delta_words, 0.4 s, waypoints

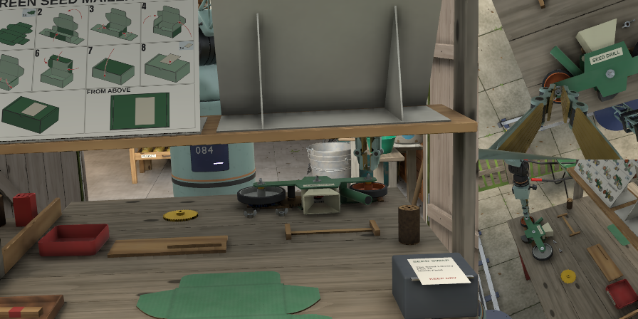R 320 403 1817, 0 100 0, -89 0 46, 15. Camera 1363, -1 21 98, 100 5 0

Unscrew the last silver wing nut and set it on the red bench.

R right 13 up 5 near 55 cw 17 close 14
